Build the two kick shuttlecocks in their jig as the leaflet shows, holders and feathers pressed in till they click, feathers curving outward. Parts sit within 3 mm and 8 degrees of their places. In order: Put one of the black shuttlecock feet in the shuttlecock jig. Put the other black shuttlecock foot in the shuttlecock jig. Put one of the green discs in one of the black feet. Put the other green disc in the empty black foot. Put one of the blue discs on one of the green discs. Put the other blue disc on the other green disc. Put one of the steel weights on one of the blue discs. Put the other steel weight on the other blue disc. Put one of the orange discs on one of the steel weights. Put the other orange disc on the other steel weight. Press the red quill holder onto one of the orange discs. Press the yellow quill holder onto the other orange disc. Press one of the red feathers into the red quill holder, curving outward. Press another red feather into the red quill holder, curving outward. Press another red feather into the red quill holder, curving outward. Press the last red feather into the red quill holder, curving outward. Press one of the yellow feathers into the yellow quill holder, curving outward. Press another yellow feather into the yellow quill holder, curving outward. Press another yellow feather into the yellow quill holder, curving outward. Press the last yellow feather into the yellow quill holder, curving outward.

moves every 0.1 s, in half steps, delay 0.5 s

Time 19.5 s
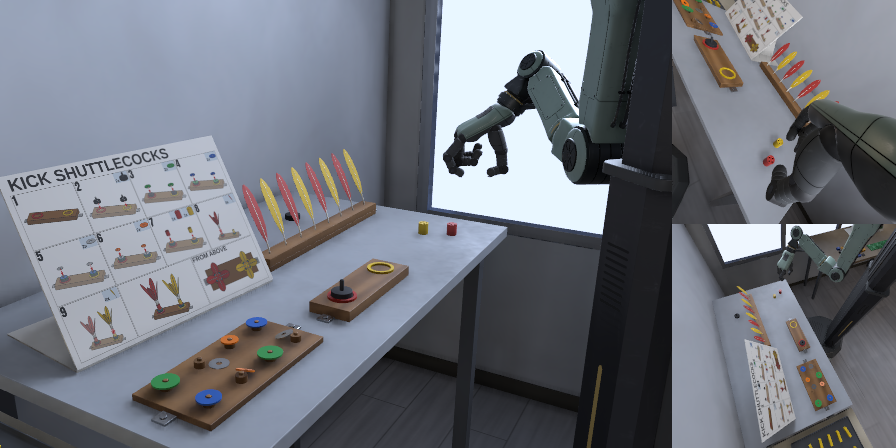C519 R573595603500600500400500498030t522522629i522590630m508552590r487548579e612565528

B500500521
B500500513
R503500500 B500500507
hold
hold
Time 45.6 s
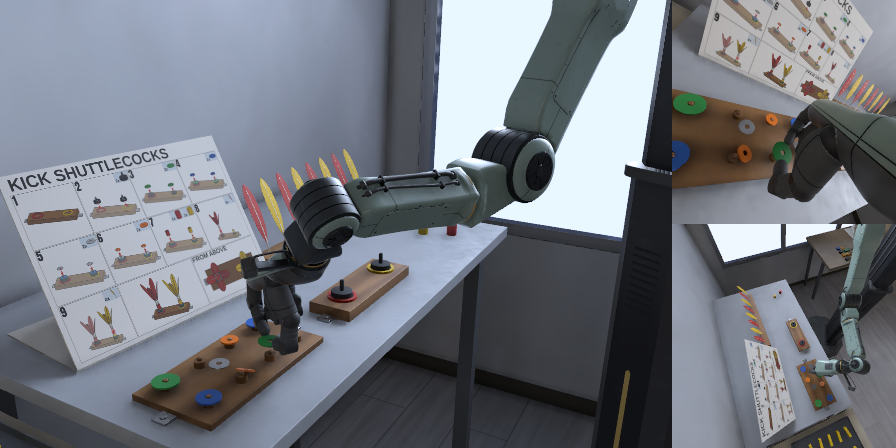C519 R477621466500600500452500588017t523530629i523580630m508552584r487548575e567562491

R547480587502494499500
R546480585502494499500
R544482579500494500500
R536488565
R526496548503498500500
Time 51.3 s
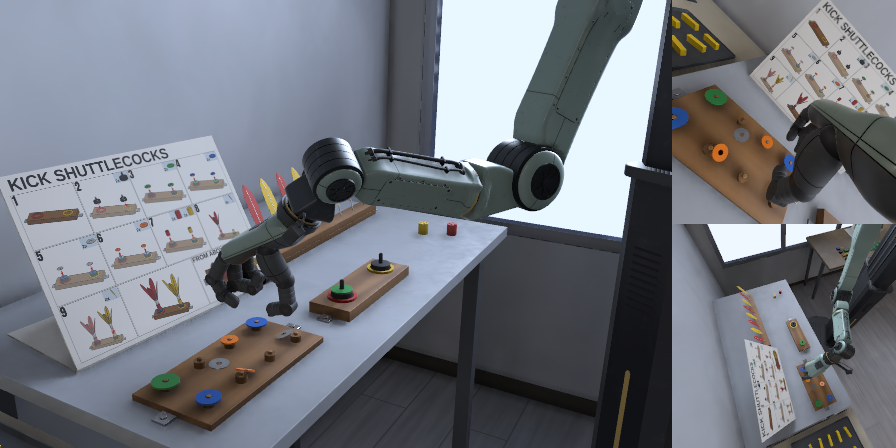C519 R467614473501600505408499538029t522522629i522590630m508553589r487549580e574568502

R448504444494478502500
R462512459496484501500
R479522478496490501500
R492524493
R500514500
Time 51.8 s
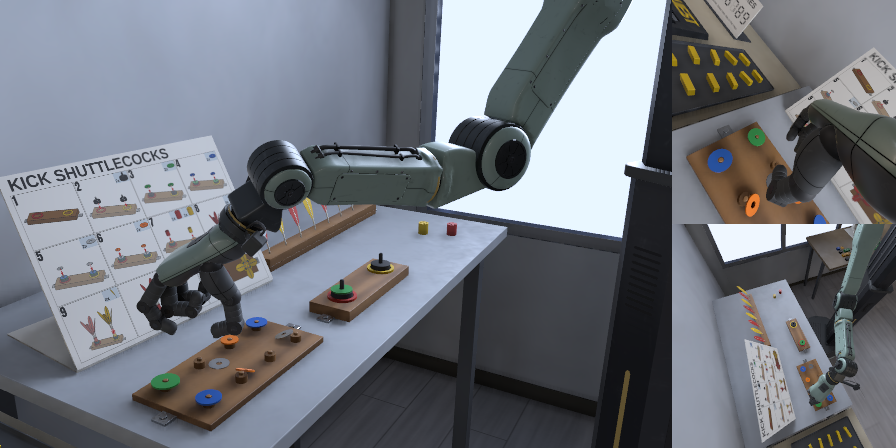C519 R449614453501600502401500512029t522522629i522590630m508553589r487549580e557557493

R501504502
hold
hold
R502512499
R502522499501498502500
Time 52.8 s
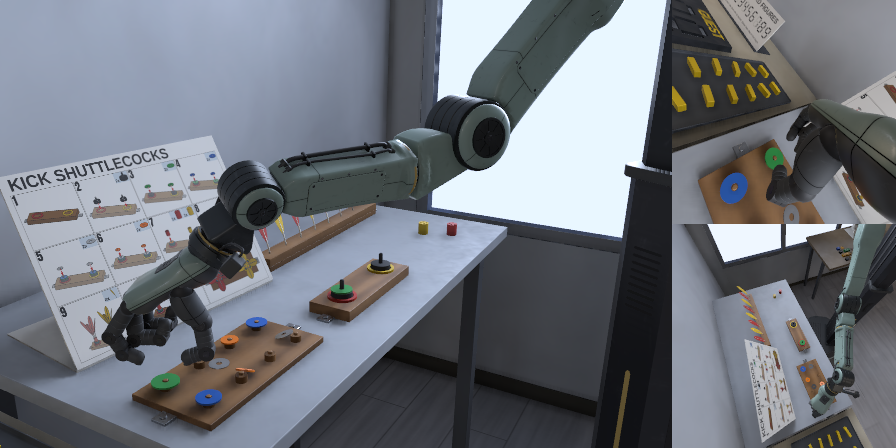C519 R442620444500600500400500501029t522522629i522590630m508553589r487549580e547548488

hold
hold
hold
Rt500502500i500498500
Rt501505499i501495500
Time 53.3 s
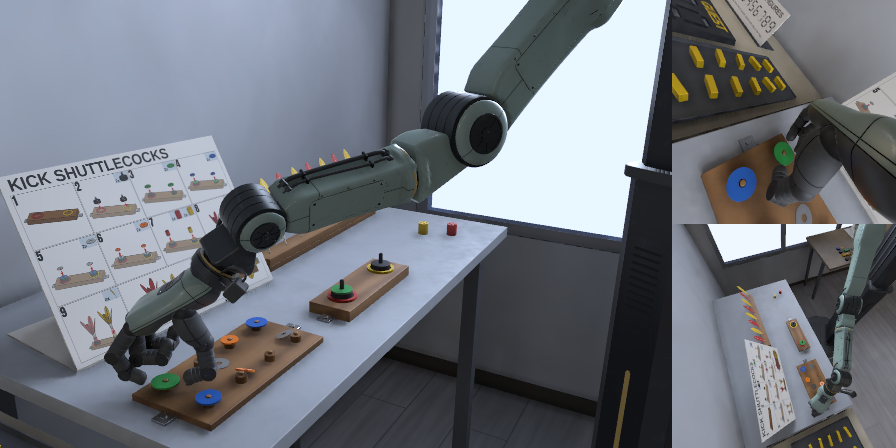C519 R442627444500600500400500500029t522522629i522590630m508553589r487549580e546547487

hold
Rt500504500i500495500
Rt500503500i500495500
Rt500503500i500495500
Rt500503500i500495500
Rt500499500i500499500
Rt500502499i500498499m500500496r500500496
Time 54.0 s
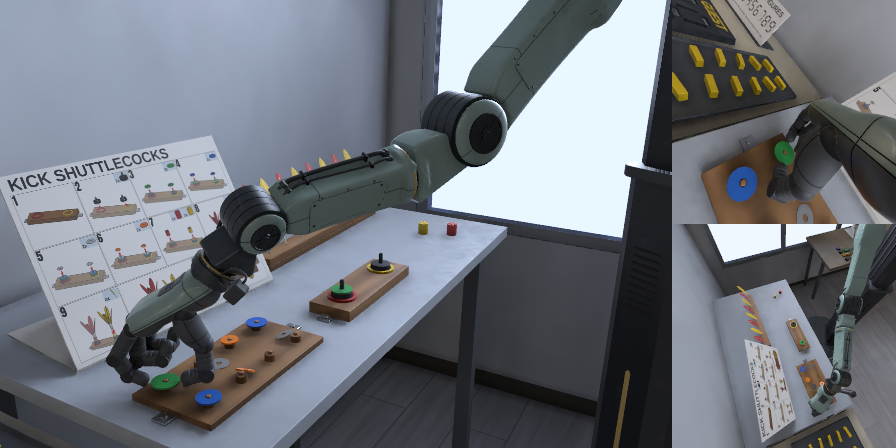C519 R442627444500600500400500500023t522526628i523585630m508553589r487549580e546547487

hold
R500498500t501504499i501496499m500500496
R501482502m500500496r500500497
R505468506m500500496r500500497
R515466521500496500500t500503499i501495498m500500496r500500497
R527472537500492500500m500500496r500501497
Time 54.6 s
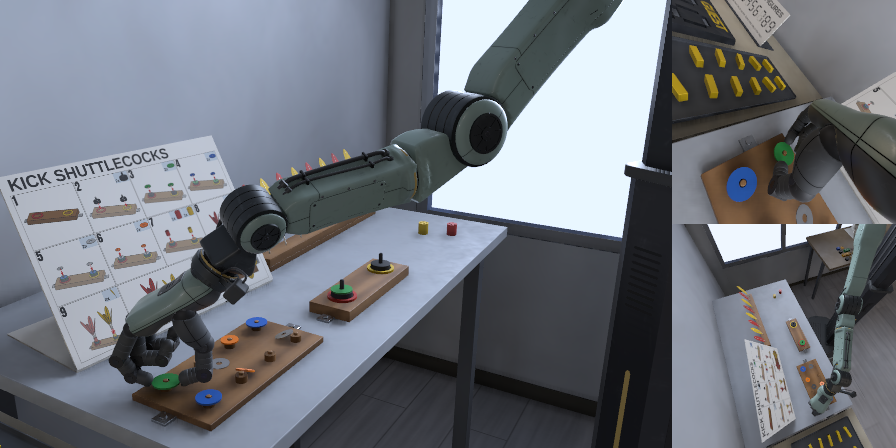C519 R442627444500600500400500500019t522528629i523581631m508553588r487549579e546547487

R537478547500490500500i500495498r500501497
R546484558500488500500
R552492566499486498500m500501499r500501498
R556494573500486497500
R560492578502484499500
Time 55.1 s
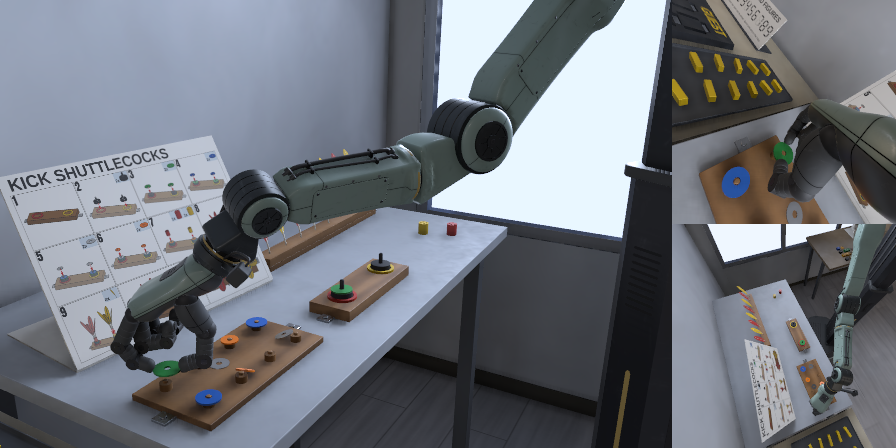C519 R443621446499600500400499499017t523531629i523580631m508553581r487549573e550551490

R562492581500484500500
R564492582500484497500
R564492582500484497500
R562492581502484499500
R562492581502482499500
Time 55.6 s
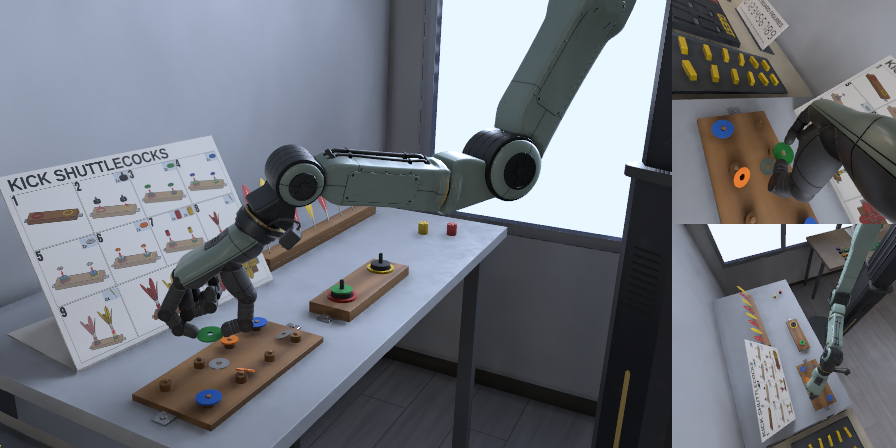C519 R456617463499600500401499487017t523531629i523580631m508554578r487551569e566565503

R562490581500482497500
R562492581500484497500
R562492581500484497500
R562492581500484497500
R564492582502484499500
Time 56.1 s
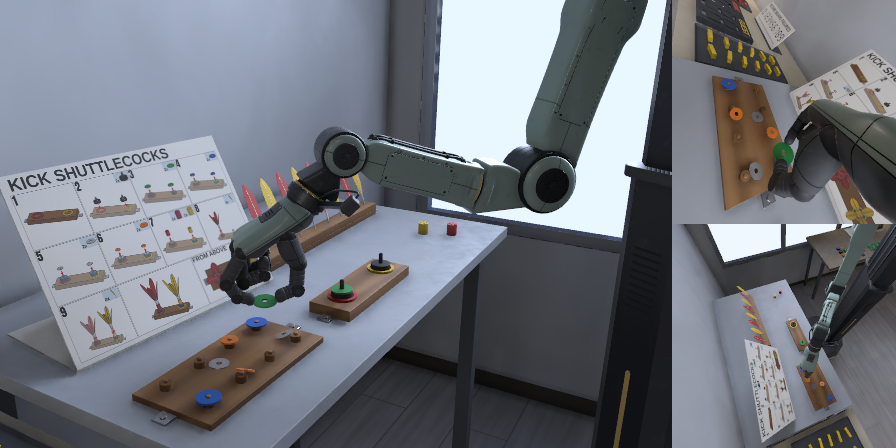C519 R474614485499600500404499472017t523531629i523580631m508554578r487551569e585573515

R564492582502484499500
R561492582500484497500
R561492582500484497500
R561492582500484497500
R561492579500484497500
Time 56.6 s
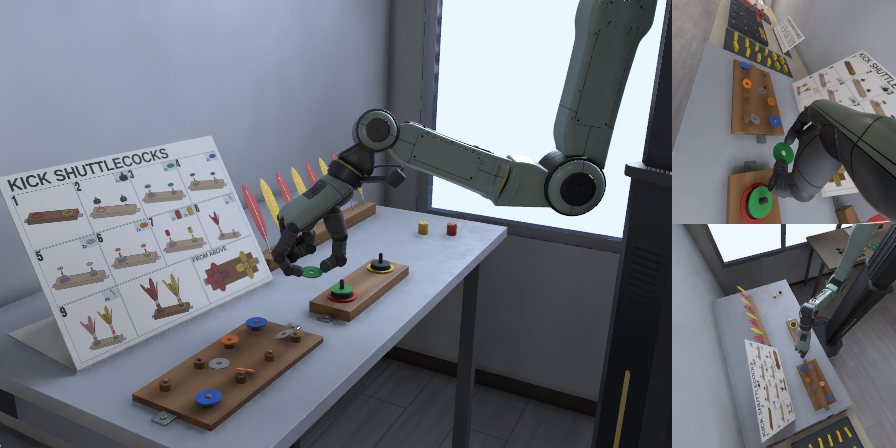C519 R491611507499600499410499457017t523531629i523580631m508554578r487551569e600575521

R560492578502484499500
R549498566503486498500
R537502550502490496500
R523512531500494497500
R509520516500496497500
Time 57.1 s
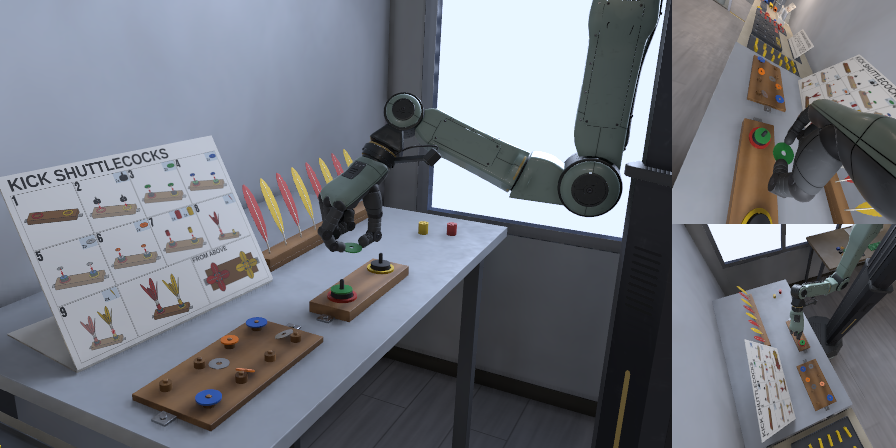C519 R508609529498600499417498444017t523531629i523580631m508554578r487551569e608576521

R505516506
R501506502
hold
Rt498502499
hold
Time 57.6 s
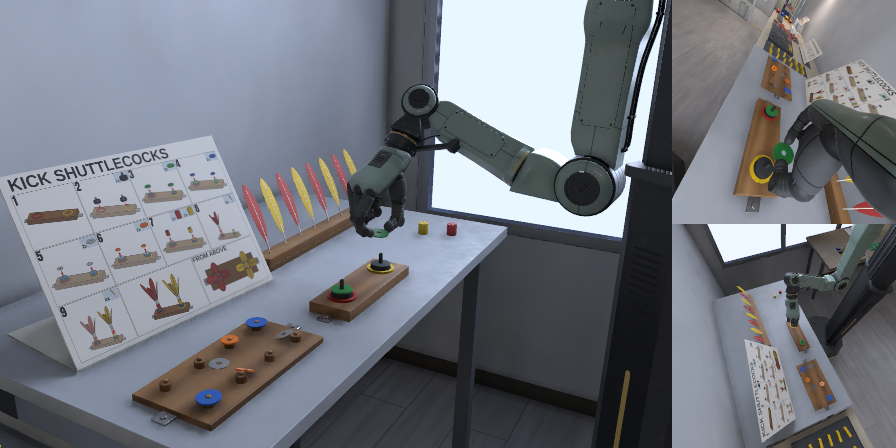C519 R520608545498600499424498435017t523531629i523580631m508554578r487551569e608576521

hold
R501506502496500495500
R501514502492500493500
R501522502488500491500
R501524502487500492500
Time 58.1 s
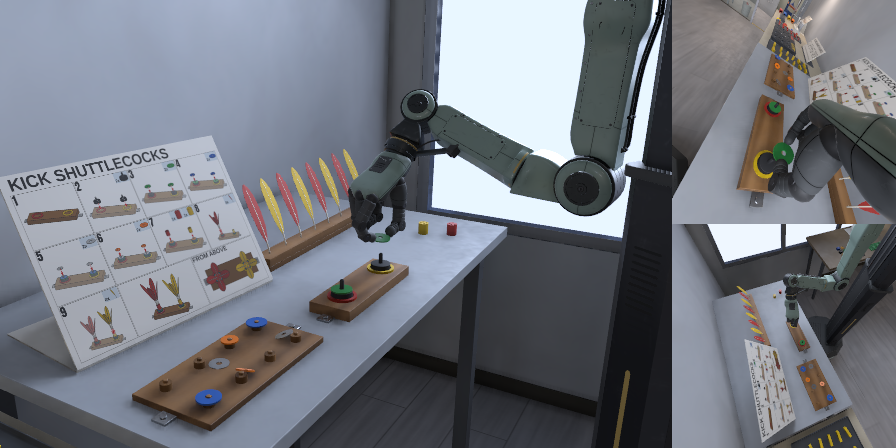C519 R521610545499600499425499434017t523531629i523580631m508554578r487551569e608576521

R501522502491500494500
R501520502
R500518500
R502518499
R502522499
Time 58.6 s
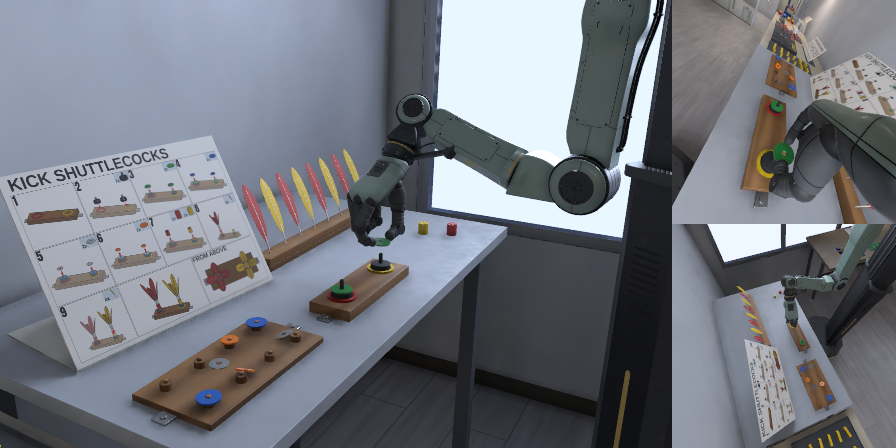C519 R521613545504600494425499434017t522531629i523580631m508554578r487551569e606576523

R500524500
R498516501
hold
hold
hold
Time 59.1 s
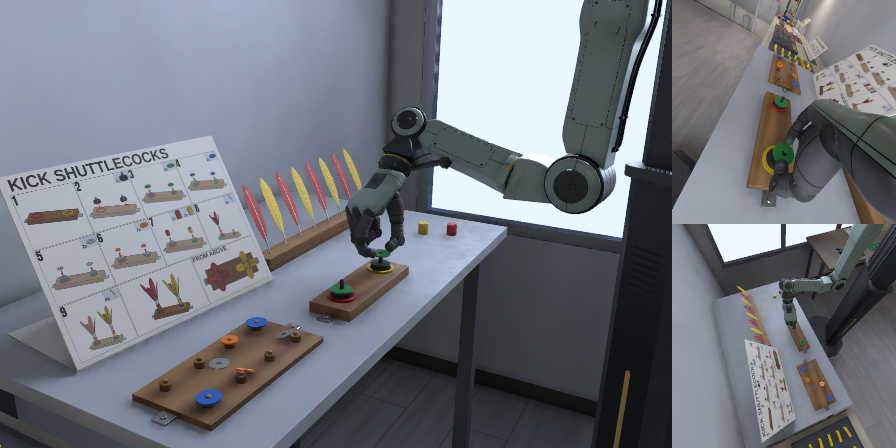C519 R521619545507599490425498434017t522531629i523580631m508554578r487551569e605576524

Rt500502499i500496499
Rt500501499i500498499
Rt500499500i500501500
hold
Rt500499500i500501500
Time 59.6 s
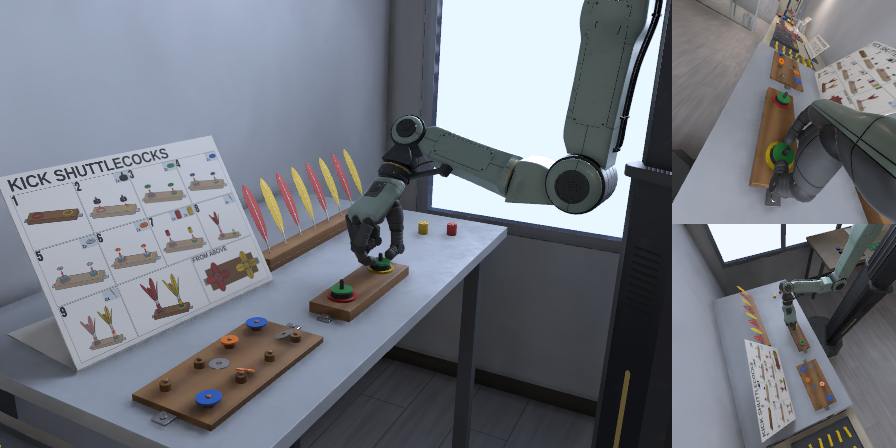C519 R521623545507599490425498434017t522531629i523580631m508554578r487551569e605576524

Rt500497500i499503500m500499503r500499503
Rt500494500i499506500m500499506r500499506
Rt500493500i499508499m500500507r500499507
Ri499506500m500500507r500499506
Rm500500505r500499504
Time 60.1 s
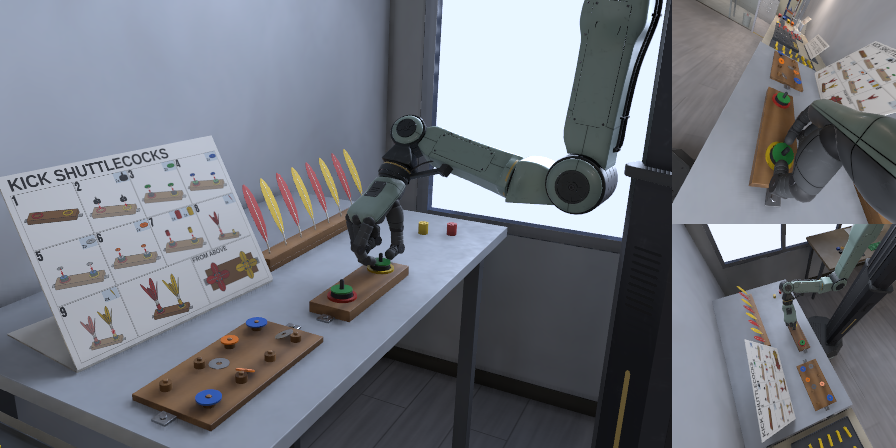C519 R521623546507599490425498434018t522530629i523581631m508554578r487551569e605576523

Rm500500504r500499503
Rm500500502
R500498500r500500501
R500484500
R499468498
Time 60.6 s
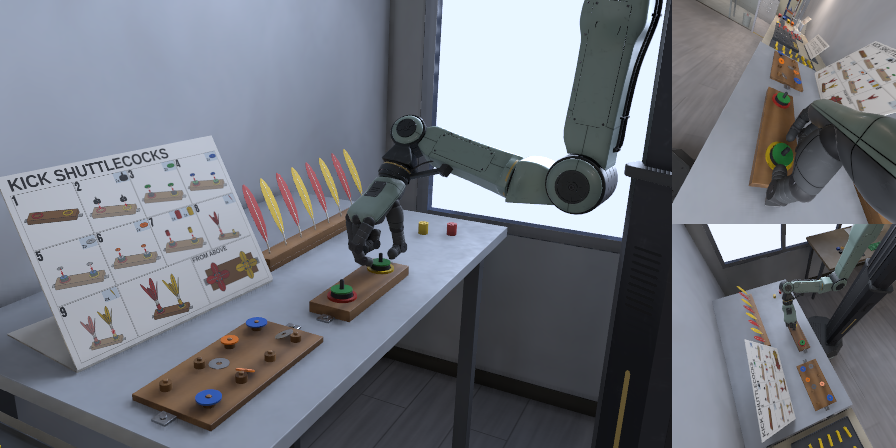C519 R521623546507599490425498434030t521522629i522590630m508553587r487549577e605576523

R490456480
R476450458
R462464436501500502500
R452488419501502502500
R451500410501502502500
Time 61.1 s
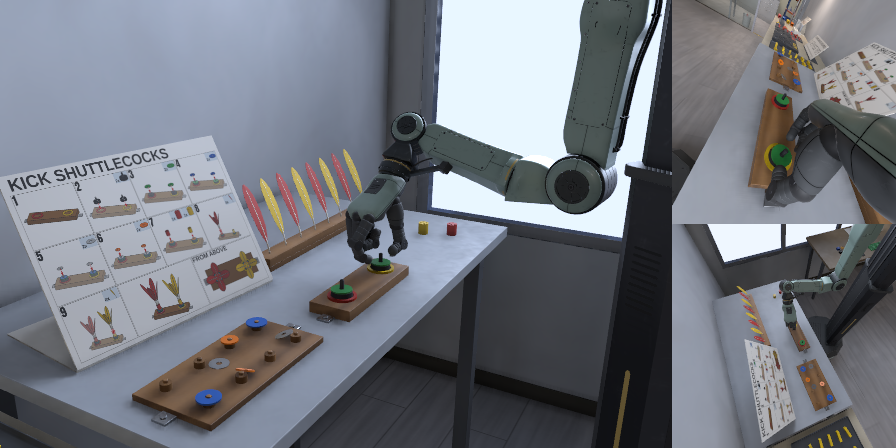C519 R521619545506599490425498434030t522522629i522590631m508553589r487548580e605576524

R449500411
R449500411501500504500
R449500411
R449500411500500503500
R448500409502502503500
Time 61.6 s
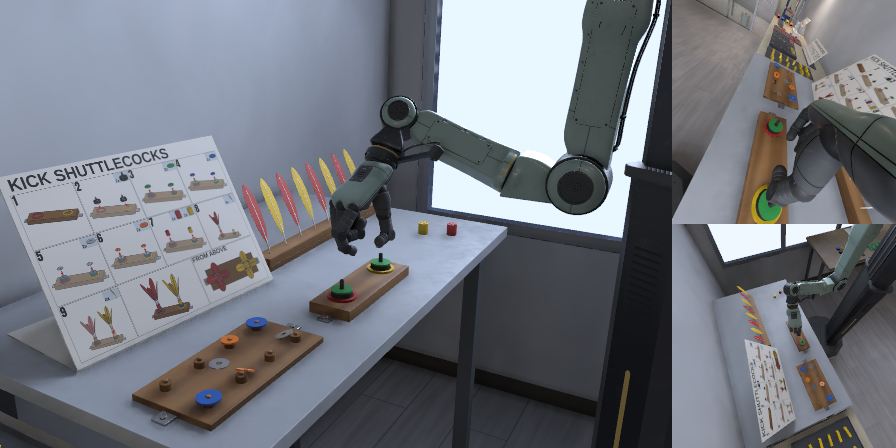C519 R512612530506599492424500435030t522522629i522590631m508553589r487548580e604576523

R448500409
R449500411500500503500
R449500411501500504500
R448500409
R448500409
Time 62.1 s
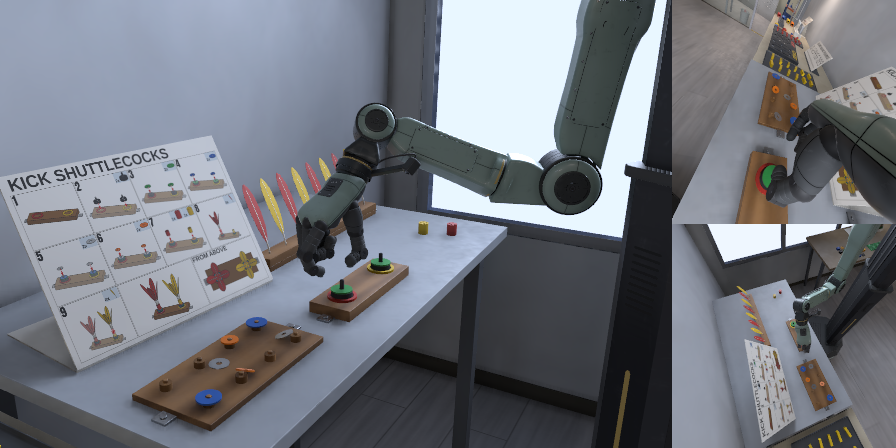C519 R498612505505600494424500435030t522522629i522590631m508553589r487548580e598575522

R449500411501500504500
R449502411
R449502411502502503500
R449500411
R449500411
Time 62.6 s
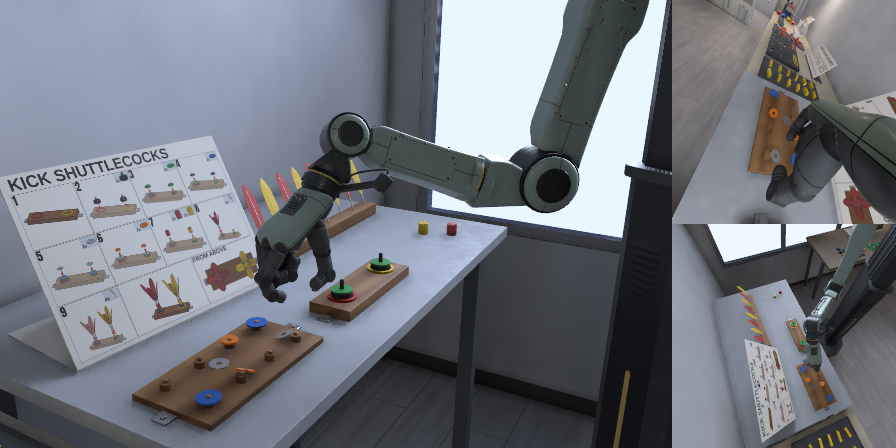C519 R483611480504600496424500435030t522522629i522590631m508553589r487548580e586573518

R447500412501500504500
R448500414
R459508428501500504500
R469518448
R482528469
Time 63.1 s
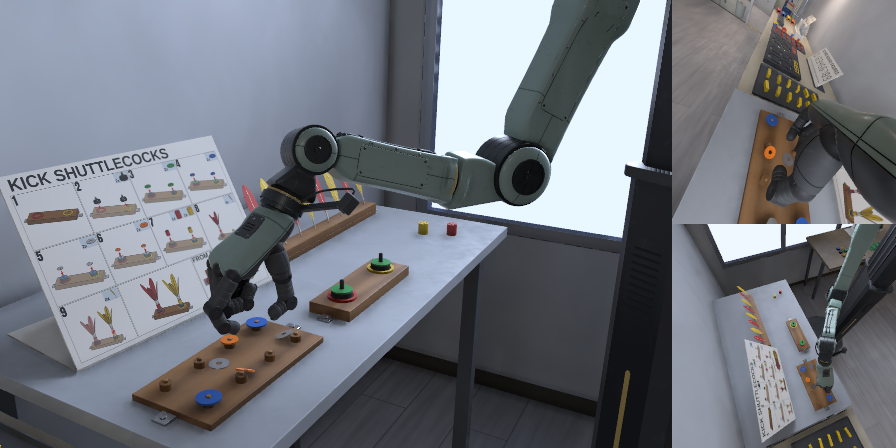C519 R469612455502600498423501436030t522522629i522590631m508553589r487548580e570567508

R490532487
R498524497
hold
hold
hold
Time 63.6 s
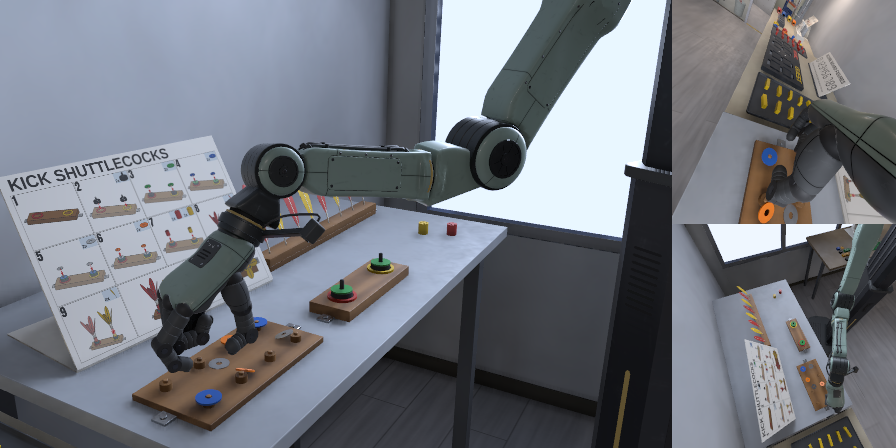C519 R458615435501600500423501436030t522522629i522590631m508553589r487548580e555557495

R501518502t500501500i500499500
R503534500503502500500t500503500i500497499m500500499r500500499
R504538499t500501500i500499500m500500501r499500500
R502532499500500500500t500501499i500499499m500499500r499500500
R500520500i500501500m500500501r500500501
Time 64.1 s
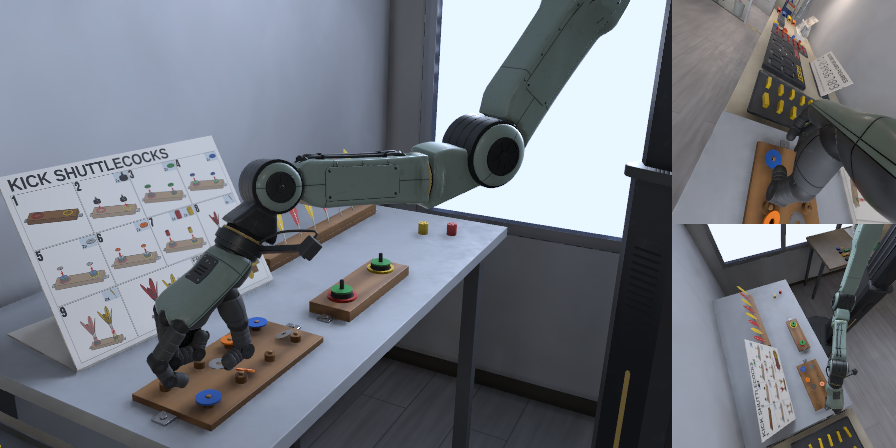C519 R457618434500600499423500436030t522522629i522590631m508553589r487548580e555556495

Ri500500501
Ri500500501
hold
R501500502t500501500i500498499
Rt501504500i501494499
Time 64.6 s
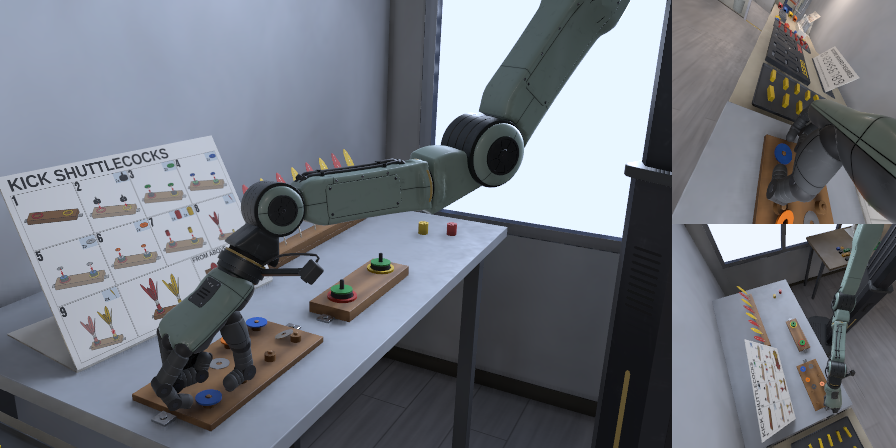C519 R458626434501600500423501436027t522524629i522588630m508552590r486548579e555556494

Rt501504501i501495500
Rt500504500i500495500
Rt500503500i500495500
Ri501495500
Rt500502500i501495500
Rt500503500i500501500
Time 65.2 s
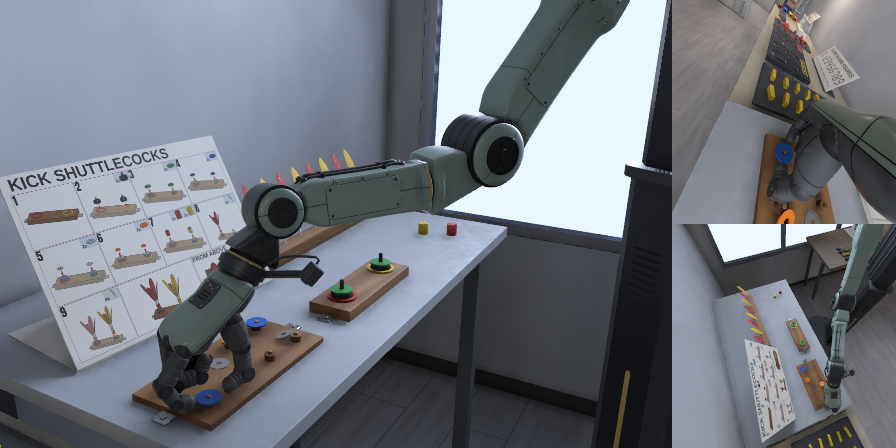C519 R458627435500600500423500436023t522527628i523585630m508553590r486548580e555556494

Rt500504500i500501500
Rt500499500i500499500
Rt500500499i500495499m500500498r500500498
Rt500501499i500494498m500499496r500500496
R500498500t500502499
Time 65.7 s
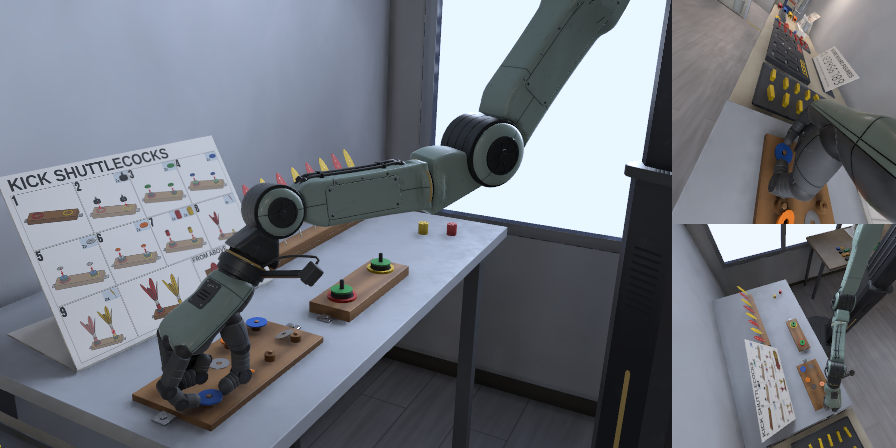C519 R458626434500600500423500436015t522531629i524579631m508553590r486548580e555556494

R501484502t501503500i501496499m500500496r500500496
R505468506t500503499m500500496r500500497
R516462528m500500496r500500497
R528464551m500500496r500501497
R540472570
R546482583m500501497r500501497
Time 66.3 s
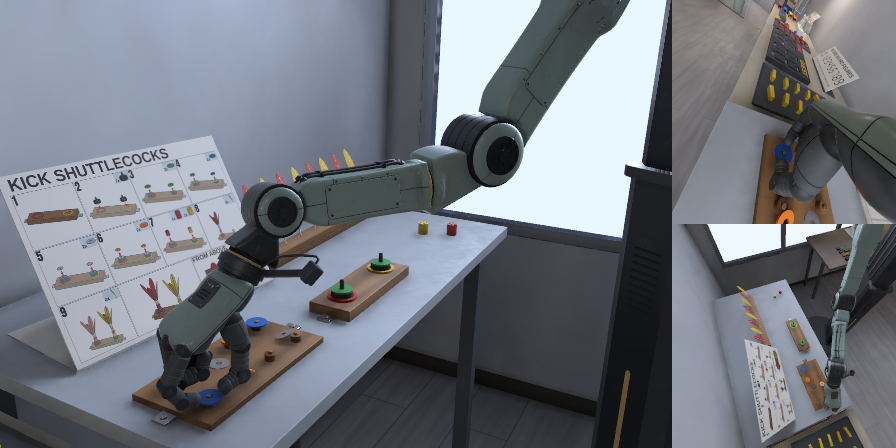C519 R458626434500600500423500436013t522532628i523578630m508552586r486548576e554556494

R549488586
R546488585
R546488585r500501499
R547490587
R547488587500498497500
